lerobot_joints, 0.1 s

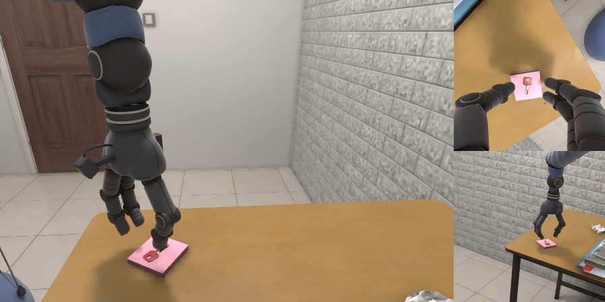R joints 96 42 -115 86 -68 5 -3, 844 -353 69, 0 0 -100, -74 68 0, 55, tips 0 -40 177, 15 38 178, -15 38 178. Torso joints 690. Camera 956 -762 370, 6 92 -38, 100 -6 0
{"j1.pos": 95.6, "j2.pos": 41.8, "j3.pos": -115.3, "j4.pos": 86.1, "j5.pos": -68.4, "j6.pos": 5.2, "j7.pos": -3.0, "grip.pos": 36, "thumb_x.pos": 0.0, "thumb_y.pos": -39.5, "thumb_z.pos": 176.6, "index_x.pos": 15.2, "index_y.pos": 38.1, "index_z.pos": 177.9, "middle_x.pos": -15.2, "middle_y.pos": 38.4, "middle_z.pos": 177.9, "t1.pos": 689.7}

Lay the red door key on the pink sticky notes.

{"j1.pos": 98.1, "j2.pos": 43.2, "j3.pos": -114.4, "j4.pos": 89.3, "j5.pos": -70.9, "j6.pos": 5.9, "j7.pos": -1.6, "grip.pos": 36, "thumb_x.pos": 0.0, "thumb_y.pos": -39.7, "thumb_z.pos": 176.5, "index_x.pos": 15.2, "index_y.pos": 38.5, "index_z.pos": 177.8, "middle_x.pos": -15.2, "middle_y.pos": 38.8, "middle_z.pos": 177.8, "t1.pos": 691.1}
